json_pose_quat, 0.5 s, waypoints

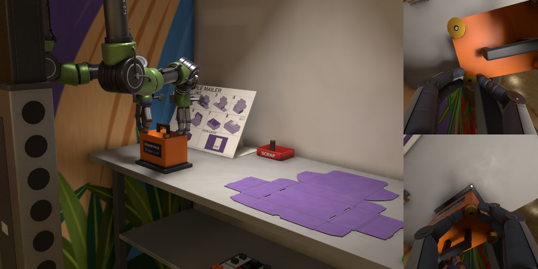R 463 -63 946, -1 -1 -100, -48 -88 1, 27, tips 0 -23 145, 12 21 146, -12 21 146. L 381 62 944, 0 1 -100, -31 -95 -1, 23, tips 0 21 144, 12 -19 146, -12 -20 146. Base. Camera -584 -1236 1285, 68 70 -22, 72 -70 1
{"right": {"position": [0.463, -0.063, 0.946], "rotation": [0.006, 0.969, -0.249, -0.002], "gripper": 0.027, "thumb": [0.000, -0.023, 0.145], "index": [0.012, 0.021, 0.146], "middle": [-0.012, 0.021, 0.146]}, "left": {"position": [0.381, 0.062, 0.944], "rotation": [0.004, -0.988, 0.155, 0.001], "gripper": 0.023, "thumb": [0.000, 0.021, 0.144], "index": [0.012, -0.019, 0.146], "middle": [-0.012, -0.020, 0.146]}, "base": [0.000, 0.000, 0.000]}

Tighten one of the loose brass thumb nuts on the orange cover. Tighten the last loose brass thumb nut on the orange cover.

{"right": {"position": [0.463, -0.062, 0.947], "rotation": [0.000, 0.983, 0.185, 0.001], "gripper": 0.020, "thumb": [0.000, -0.020, 0.146], "index": [0.012, 0.018, 0.146], "middle": [-0.012, 0.018, 0.146]}, "left": {"position": [0.382, 0.061, 0.944], "rotation": [-0.001, -0.961, -0.277, 0.000], "gripper": 0.018, "thumb": [0.000, 0.019, 0.145], "index": [0.012, -0.016, 0.146], "middle": [-0.012, -0.016, 0.146]}}
